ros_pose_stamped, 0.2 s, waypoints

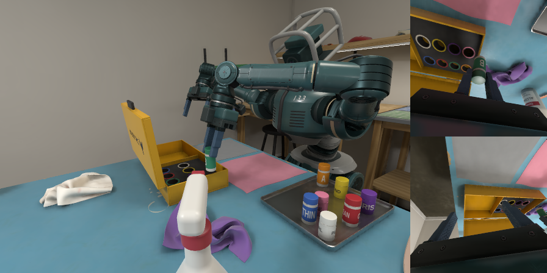R 466 -185 166, 46 21 -86, -43 90 0, 100. L 562 168 131, 33 3 -94, -7 100 0, 28. Base. Camera 792 669 338, -38 -88 -29, -91 41 -6
right_pose: {position: {x: 0.4661, y: -0.1850, z: 0.1664}, orientation: {x: -0.212, y: 0.942, z: 0.055, w: 0.254}}
right_gripper: {position: 0.0999}
left_pose: {position: {x: 0.5624, y: 0.1677, z: 0.1312}, orientation: {x: -0.033, y: 0.985, z: 0.008, w: 0.169}}
left_gripper: {position: 0.0280}
base: {forward: 0.0000, left: 0.0000, turn_left: 0.000}

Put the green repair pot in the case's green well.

right_pose: {position: {x: 0.4668, y: -0.1854, z: 0.1658}, orientation: {x: -0.212, y: 0.942, z: 0.056, w: 0.254}}
left_pose: {position: {x: 0.6501, y: 0.0948, z: 0.1212}, orientation: {x: -0.034, y: 0.985, z: 0.007, w: 0.167}}
left_gripper: {position: 0.0227}
base: {forward: -0.0007, left: 0.0000, turn_left: 0.000}
